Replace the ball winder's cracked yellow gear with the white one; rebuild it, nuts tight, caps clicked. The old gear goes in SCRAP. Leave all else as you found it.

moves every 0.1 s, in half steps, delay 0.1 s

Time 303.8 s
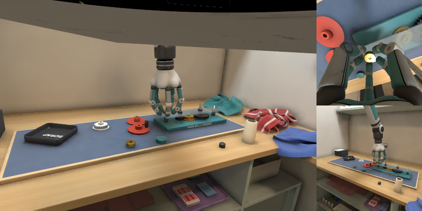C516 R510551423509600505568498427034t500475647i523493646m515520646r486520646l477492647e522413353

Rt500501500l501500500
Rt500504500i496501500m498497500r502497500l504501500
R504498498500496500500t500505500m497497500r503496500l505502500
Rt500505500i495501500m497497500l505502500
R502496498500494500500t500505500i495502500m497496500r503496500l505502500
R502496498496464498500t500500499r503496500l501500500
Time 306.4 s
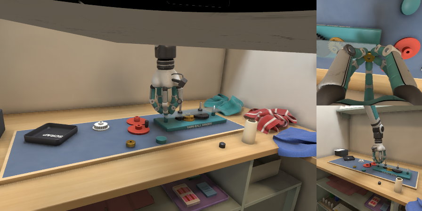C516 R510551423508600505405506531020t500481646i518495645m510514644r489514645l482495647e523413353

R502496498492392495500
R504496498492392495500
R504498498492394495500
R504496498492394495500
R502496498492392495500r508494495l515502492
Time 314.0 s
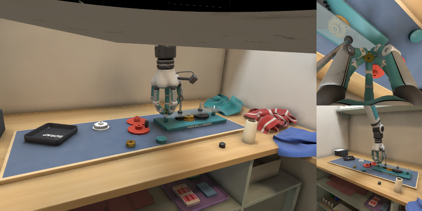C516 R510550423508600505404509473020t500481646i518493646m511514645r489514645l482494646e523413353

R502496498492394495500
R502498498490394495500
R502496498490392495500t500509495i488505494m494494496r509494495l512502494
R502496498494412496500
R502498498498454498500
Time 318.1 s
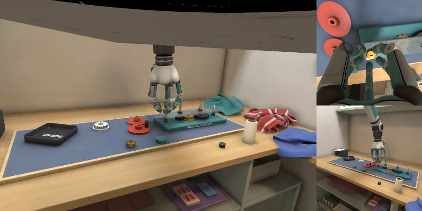C516 R508547422509600505580496440034t500475646i524492647m514520646r486520647l476492647e522411351

R510518503502524500500
R508512501
hold
hold
hold
hold
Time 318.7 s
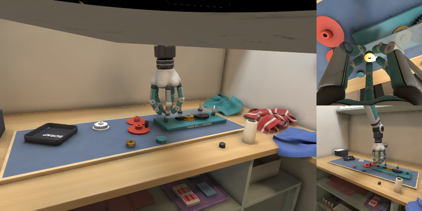C516 R510550423509600504568497426034t500475646i524492647m514520646r486520647l476492647e522413353

R502500500500498502500t500503500i496501500m498498500r502497500l504501500
R502500500500496502500t500504500i495502500m498497500r503496500l505502500
R502498500500496500500t500504500i495502500m498497500r503496500l505502500
R502498498500488498500t500504501i495502500m498496501r503495500l505502500
R502498498496454498500t500504501i498501500m498496501
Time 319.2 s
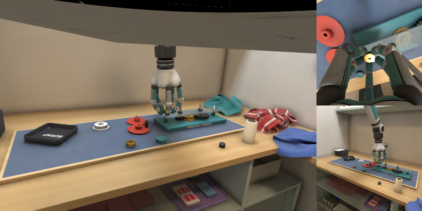C516 R510550423508600504570497429026t500479646i520494647m512518646r488517647l481494647e523413353

R502498498494416496500t500502500i498501499m499498500r501498499l502500499
R502498498492398497500t500503497i492502496m497496496r505495496l506502496
R502498498492394495500t500507495i488503493m494491493r509491493l511504494
R502498500492394495500t500509495i485504492m492488492r511488492l513505493
R502496500492392497500r511489492
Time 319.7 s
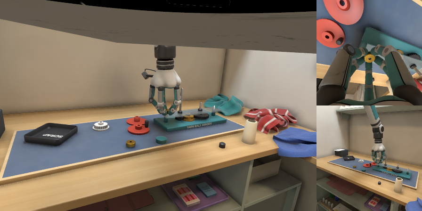C516 R510551423509600505600491501022t500481646i518494646m511516646r488515647l484495646e522413353

R502496500490392497500
R502496500492394495500i487504493
R500496500492394495500
R500496498492394495500
R502496498492394495500
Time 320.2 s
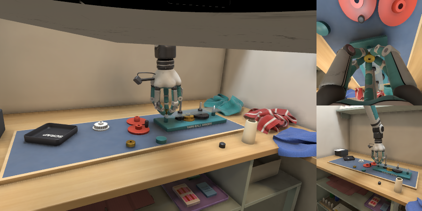C516 R510551423508600505553492584021t500482646i517494646m511515646r488515647l483495646e522413353

R500496498492392495500i489505494m494490494r512489491l514503492
R500496498490392495500
R500496498490394495500
R500496498492394495500
R500496498492392495500
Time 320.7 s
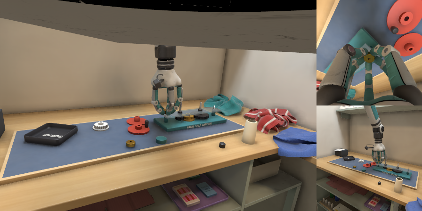C516 R510551423508600504459499591021t500482646i517494646m510515645r488514647l483494647e523413353

R500496498492392495500
R500496498492394495500
R500496498492394495500
R500496498492394495500i489507494m494492495r512490492l514505492
R502496498492394495500
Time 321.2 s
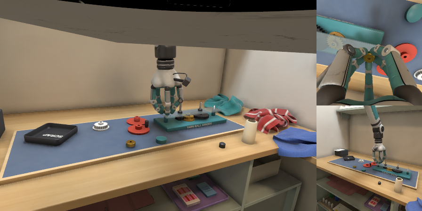C516 R510551423508600505402507516021t500481646i517493646m511514645r488514646l483494647e523413353

R502496498492392495500
R500496498492392495500
R500496496492394495500
R502496498490394495500
R502496498490392495500
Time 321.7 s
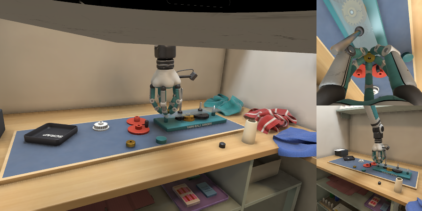C516 R510550423508600505433509426021t500481647i518493647m511514645r489514646l483495646e522413353

R502496496492394497500
R502496496494424496500t499509495i487508493m492493495r511491493l513502493
R502496498498466498500
hold
hold
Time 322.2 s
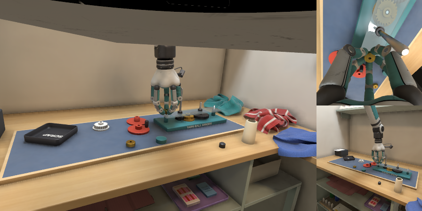C516 R510550423508600504491505401021t500482646i518494647m512515646r489514646l484495646e522413353

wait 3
R504494496
hold
hold
R504494496500502500500t500506497i491506495m495495497r507494496l509501496
R502492496500504500500t500501499i498501499m499499499r502498499l502500499
R500484494500506500500t500499500i501500500m500501500r500501500l499500500
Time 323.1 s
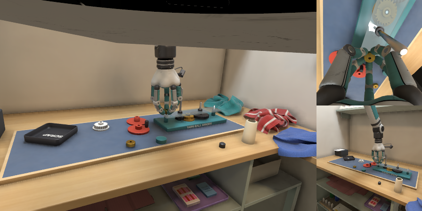C516 R510550423508600504490505401021t500481646i518493647m512515646r489515646l483495646e523413353

R498478494502512500500m500501500
R496482494504546502500m501501500r499501500
R498492496508584503500t500499500i501500500r499501500l499500500
R502498498508604505500t500495500i505499499m503504500r497504500l494498500
R502498500508608505500r497504500
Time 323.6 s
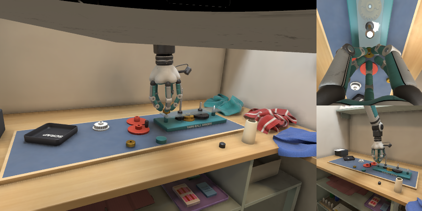C516 R509547422509600505449509415025t500479646i520493648m513517646r488516646l482495646e522411351

R502498500508608505500i503499499
R502498498508606505500i501500500m501501501r499502500
R504498496508606505500
R504498498510608505500
R502498498510608503500
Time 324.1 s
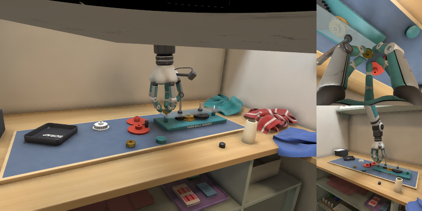C516 R509547422508600504400508497033t500475646i524492647m515520647r486520646l477493646e522411351

R502498498508608505500
R502498498508608505500
R502498500508608505500
R502498498508606505500
R502498498510606505500
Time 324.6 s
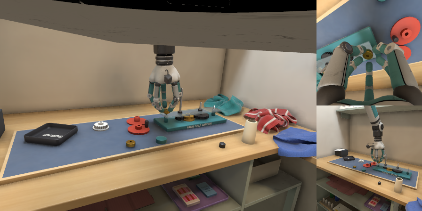C516 R509547422508600504444501583033t500475646i524492647m515520647r486520646l477493646e522411351

R502496498510608505500
R502496498508608505500
R502498498508606505500
R502498498508606505500
R502498498510608505500
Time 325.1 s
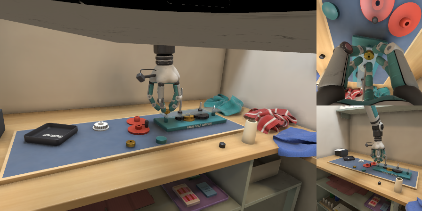C516 R509547422508600504538493592033t500475646i524492647m515520647r486520646l477493646e522411351

R504498498510608505500
R502498498508606505500
R502498498508606505500
R502498498508608505500
R502498498510608505500
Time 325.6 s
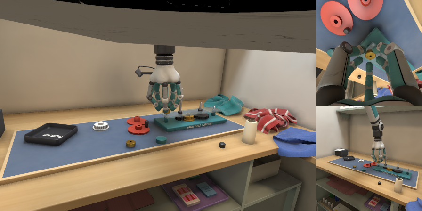C516 R509547422508600504598491518033t500475646i524492647m515520647r486520646l477493646e522411351

R502498500510608503500
R502500498508600503500
R506508500504564504500
R510516501502526502500
R508512501
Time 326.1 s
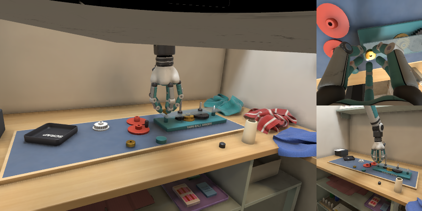C516 R509549423508600504582495443033t500475646i524492647m515520647r486520646l477493646e522411352

R504504500
hold
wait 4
R502498500
hold
hold
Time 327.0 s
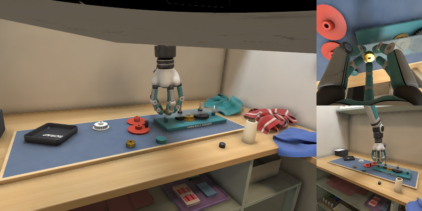C516 R510550423509600504581496442033t500475646i524492647m515520647r486520646l477493646e523413353

hold
R502500496t500503500i497501500m497497500r502498500l503501500
R500500496500498500500t500504500i495501500m497496500r503497500l504501500
R500498498500496500500t500504500i495502500m496496500r503497500l504501500
R502498498500488500500t500504500i495502500m497496500r503496500l504501500
R502498498496452498500t500504500i496502499m500499499r502496500l504501500
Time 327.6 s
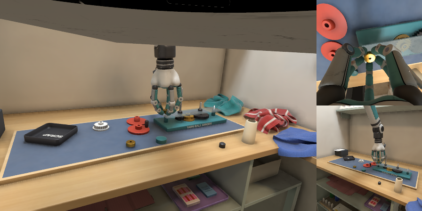C516 R510550423509600504583495444026t500479646i520494647m512517647r488517646l480494646e522413353

R502498498494414496500t500501499i496501498m498496498r501498499l502501499
R502498498492396497500t500504497i492502495m495492495r504495496l506503496
R502498498492394495500t500506496i488502493m491488493r507492493l510504493
R502498498492392495500t500507496i487502493m491488492r508491493l511505493
R502496498490392495500l512505494
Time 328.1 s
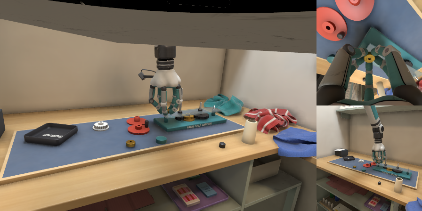C516 R510551423509599505597490522021t500482645i518495646m511516646r489515646l482494646e522413353

R502496498490392495500t500506497
R502496498490392497500l511506493
R502496498492392497500r509492494l512506493
R502496498492392495500i488500495
R502496498492392495500t500504498i490499496m493491495r508494495l510506494
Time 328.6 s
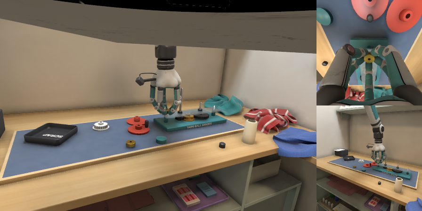C516 R510551423508600505533493594021t500482645i517496645m511515646r488515646l482493646e523413353

R502496498490392495500t500506497i489500495m492491494r509492494l511507493
R502496498490392495500m492490494l512507492
R502496498492392495500i488501495
R502496498492392495500m492491494l513507492
R502496498492392495500
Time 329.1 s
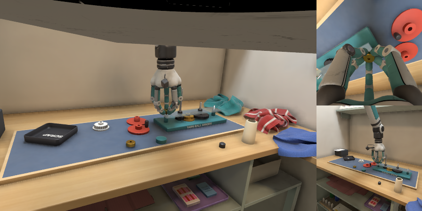C516 R510550423508600505439501579021t500482645i517495646m511515646r489515646l482494646e523413353

R502498498492392495500
R502498498492392495500t500506497i490500495m493493496r508493495l512507493
R502498498492392495500t500507497i489501494m492492495r509492494l513507492
R502498498492392495500
R502498498492394495500t500507496
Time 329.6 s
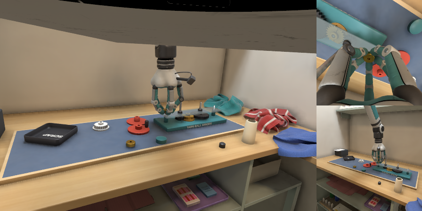C516 R510550423508600504401508491021t500481646i517494646m511515646r489515645l482494646e523413353

R502498498492394495500i488501494
R502498498492392495500
R502500498490390495500t500506497i491501496m493494496r507494496l511506494
R502498498490392495500t500507497i489501495m491493495r507492495l512506493
R502498498492400497500i488502494m490492494r507491494l513506493
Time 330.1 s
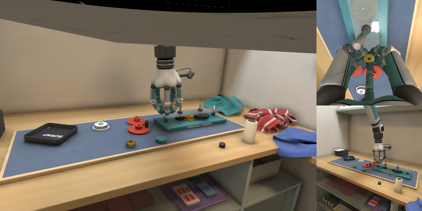C516 R510550423509600504454508412021t500481645i517494646m512515646r490515646l482495646e522413353

R502496498496436498500
R502492498498476500500
Rt500505497i490502495m491494495r505492495l511505494
Rt500504498i493501496m492496496r504494496l509504495
hold
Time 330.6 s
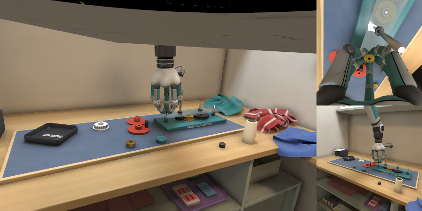C516 R510550423508600504491505401021t500481645i517494646m511515647r490515645l482495646e523413352

hold
R502482498
R502464498
R502436498
R502418496
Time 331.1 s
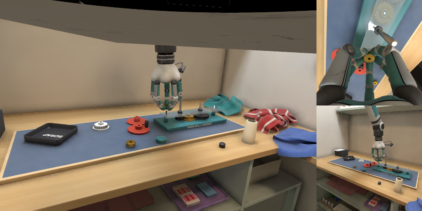C516 R510545423508600505490505401022t500481645i518494646m511516647r490515645l482494646e523410351

R495420490500506500500
R485442481500514500500
R464472462500522500500
R444496443498528500500
R432514432498532502500
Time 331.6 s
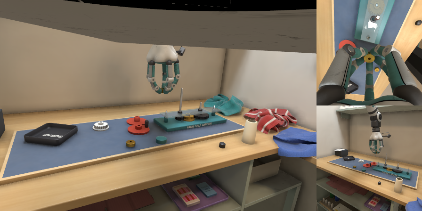C516 R504530417509600504478506403022t500481645i518494646m511516647r490515645l482494646e522399344

R429524428500532502500i492501497m492494496r504492496l511504494
R429528428500532502500t500505497i491502496m491493495r505491495l512505493
R429528428500534502500t500506497i489503495m490492494r506490494l513505492
R429528428498534500500t500507497i489503494r507490494l513506492
R429528426498534500500i489502494
